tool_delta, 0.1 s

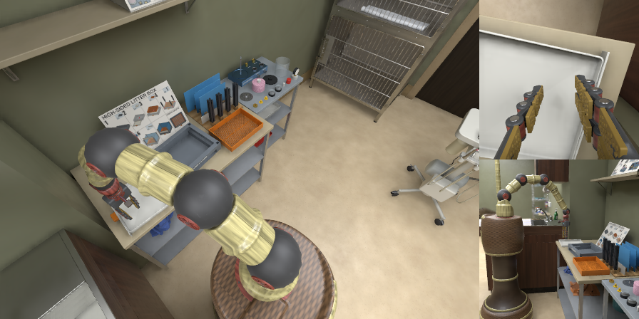R -497 992 401, 1 100 -3, -53 -2 -85, 45. Base. Camera 1075, 1 82 57, 100 -1 0

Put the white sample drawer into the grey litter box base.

R466538502501498517500 B500500500
